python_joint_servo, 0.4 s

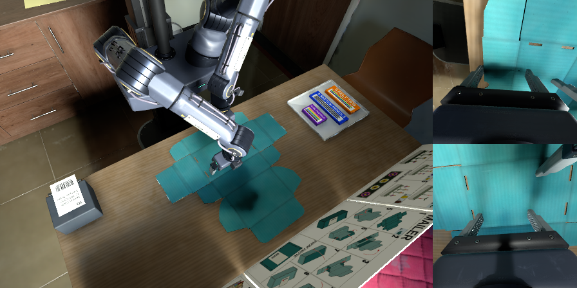R joints -8 66 14 70 -31 68 33, 516 -45 17, -23 -1 -97, -5 100 0, 100. L joints -21 50 8 113 -49 35 -16, 381 23 19, 5 1 -100, 100 5 5, 93. Torso joints 490. Base. Camera 865 -319 847, -44 30 -85, 53 85 2
right.servo_j([-0.133, 1.158, 0.245, 1.216, -0.537, 1.191, 0.574])
right.gripper.move(0.100)
left.servo_j([-0.372, 0.875, 0.133, 1.971, -0.851, 0.604, -0.280])
left.gripper.move(0.093)
torso.move(0.490)
base.move(0.000, 0.000, 0.000)

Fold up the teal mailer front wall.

right.servo_j([-0.125, 1.187, 0.243, 1.219, -0.541, 1.185, 0.553])
left.servo_j([-0.366, 0.838, 0.146, 1.956, -0.838, 0.630, -0.298])
left.gripper.move(0.090)
torso.move(0.489)
